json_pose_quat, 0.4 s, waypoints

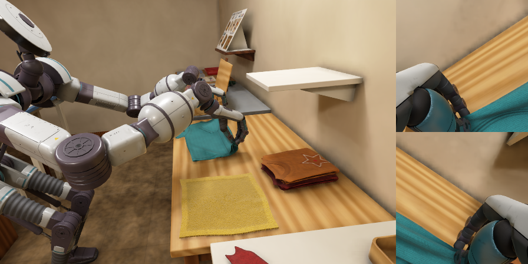R 955 -145 69, 11 0 -99, 99 -1 11, 0, tips 23 53 151, 31 70 154, 6 68 153. L 953 228 71, 11 -1 -99, -99 0 -11, 0, tips 24 -51 151, 30 -71 154, 6 -68 153. Base. Camera 763 -1008 493, 5 92 -40, 99 -8 -7
{"right": {"position": [0.955, -0.145, 0.069], "rotation": [0.039, 0.708, 0.704, 0.037], "gripper": 0.000, "thumb": [0.023, 0.053, 0.151], "index": [0.031, 0.070, 0.154], "middle": [0.006, 0.068, 0.153]}, "left": {"position": [0.953, 0.228, 0.071], "rotation": [0.035, -0.705, 0.708, -0.041], "gripper": 0.000, "thumb": [0.024, -0.051, 0.151], "index": [0.030, -0.071, 0.154], "middle": [0.006, -0.068, 0.153]}, "base": [0.000, 0.000, 0.000]}

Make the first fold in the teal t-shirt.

{"right": {"position": [0.993, -0.145, 0.046], "rotation": [0.022, 0.709, 0.705, 0.021], "thumb": [0.024, 0.070, 0.144], "index": [0.029, 0.056, 0.149], "middle": [0.006, 0.064, 0.151]}, "left": {"position": [0.992, 0.228, 0.047], "rotation": [0.019, -0.705, 0.709, -0.024], "thumb": [0.025, -0.070, 0.144], "index": [0.029, -0.057, 0.149], "middle": [0.006, -0.064, 0.151]}}
